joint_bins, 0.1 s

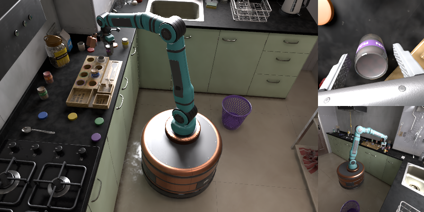R joints -62 9 99 0 72 -77, 379 599 869, 0 -1 -100, -66 -75 0, 74. Base. Camera -1121 21 1953, 68 9 -73, 15 -99 2

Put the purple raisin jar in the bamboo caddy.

128 128 128 128 128 128 171 128 128 128
